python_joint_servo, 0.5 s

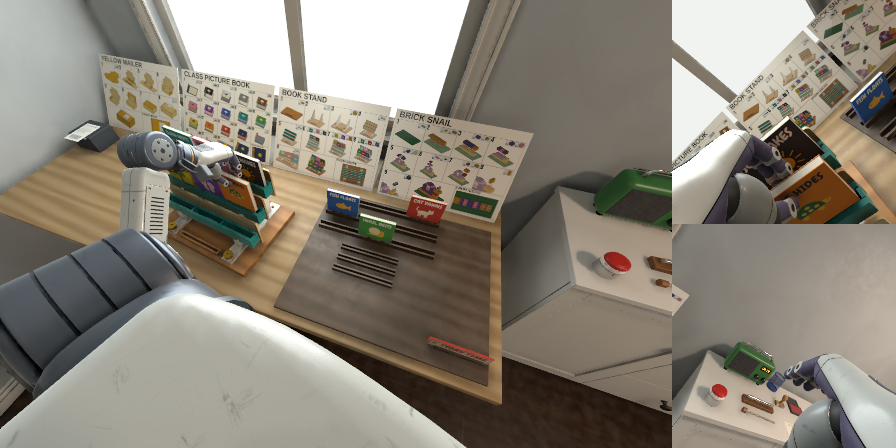R joints -29 65 31 130 36 -43 38, 501 -405 380, 53 0 -85, 85 0 53, 96, tips 15 -12 123, 21 106 124, 4 106 125, -13 107 122, -28 104 102. L joints -13 29 55 114 51 -82 -23, 370 574 262, 16 6 -99, -98 -12 -17, 7, tips 15 -35 124, 23 -57 125, 6 -56 125, -11 -43 56, -22 -42 51. Torso joints 809. Base. Head 37 52. Camera 110 45 753, 49 36 -79, 60 -80 0
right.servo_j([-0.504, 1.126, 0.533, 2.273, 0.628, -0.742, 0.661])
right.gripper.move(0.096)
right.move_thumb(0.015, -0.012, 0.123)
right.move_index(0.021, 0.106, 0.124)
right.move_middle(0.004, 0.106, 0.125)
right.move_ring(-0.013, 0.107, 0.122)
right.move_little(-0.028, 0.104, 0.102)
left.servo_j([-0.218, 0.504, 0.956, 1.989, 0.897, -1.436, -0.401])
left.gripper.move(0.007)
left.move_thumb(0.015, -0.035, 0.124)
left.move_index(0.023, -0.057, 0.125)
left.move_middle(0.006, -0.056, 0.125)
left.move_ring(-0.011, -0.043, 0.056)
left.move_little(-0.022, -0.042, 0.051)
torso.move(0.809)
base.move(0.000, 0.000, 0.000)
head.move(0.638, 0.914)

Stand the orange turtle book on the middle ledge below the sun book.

right.servo_j([-0.504, 1.126, 0.533, 2.272, 0.628, -0.741, 0.661])
left.servo_j([-0.213, 0.500, 0.940, 1.966, 0.898, -1.417, -0.425])
left.gripper.move(0.000)
left.move_thumb(0.014, -0.052, 0.118)
left.move_index(0.022, -0.050, 0.122)
left.move_middle(0.005, -0.047, 0.120)
